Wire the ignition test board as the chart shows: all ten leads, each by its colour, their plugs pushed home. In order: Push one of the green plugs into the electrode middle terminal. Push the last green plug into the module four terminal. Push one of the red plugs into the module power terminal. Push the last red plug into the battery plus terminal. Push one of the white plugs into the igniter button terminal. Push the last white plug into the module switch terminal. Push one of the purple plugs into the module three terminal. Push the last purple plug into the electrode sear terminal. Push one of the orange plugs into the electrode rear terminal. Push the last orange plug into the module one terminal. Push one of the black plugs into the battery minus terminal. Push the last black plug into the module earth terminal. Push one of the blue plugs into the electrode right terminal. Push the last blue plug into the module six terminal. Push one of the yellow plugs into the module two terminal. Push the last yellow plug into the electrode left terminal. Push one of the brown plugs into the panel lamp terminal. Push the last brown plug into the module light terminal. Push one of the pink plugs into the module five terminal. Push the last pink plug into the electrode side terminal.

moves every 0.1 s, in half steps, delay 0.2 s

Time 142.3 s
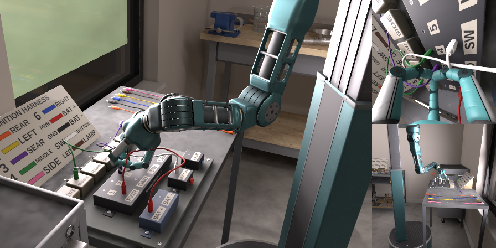C528 R468635447452587505532523408001t500489637i504502635m490506637e554599468

R542432500491506505500t500495500i510506502m496502500
R556414509483512512500i509505502
R551414527465528526500i504502501
R538426545447546537500i501500500
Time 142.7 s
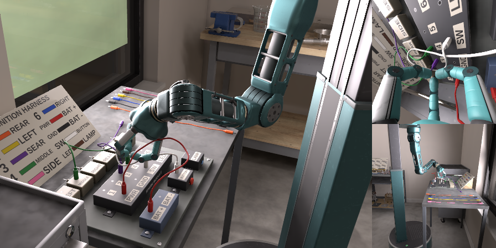C528 R477621448446584500525516404014t500485636i514508636m487507636e557600469

R521444559434560544500i499499500
R509462564430566548500
R500476564429570550500
R494482564430572548500
